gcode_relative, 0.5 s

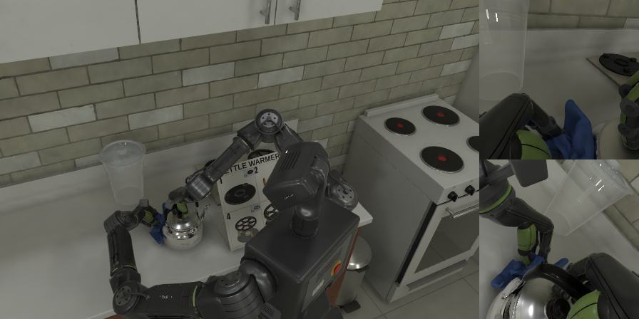R 489 4 111, -2 -1 -100, 99 -13 -2, 33, tips 15 23 125, 21 71 126, 4 71 125, -13 71 122, -28 73 109. L 572 29 44, -34 -58 -74, -86 51 0, 3, tips 10 -35 125, 22 -50 126, 4 -56 127, -13 -47 121, -28 -48 109. Base. Camera -308 676 1206, 49 -60 -63, -75 -66 5

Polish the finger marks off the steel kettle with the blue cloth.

T1 G91 G1 X-0.6 Y0.8 Z0.3 A0.0 B0.0 C0.0 S40.4
T2 G91 G1 X-12.0 Y9.3 Z17.7 A0.2 B0.1 C0.1 S0.0
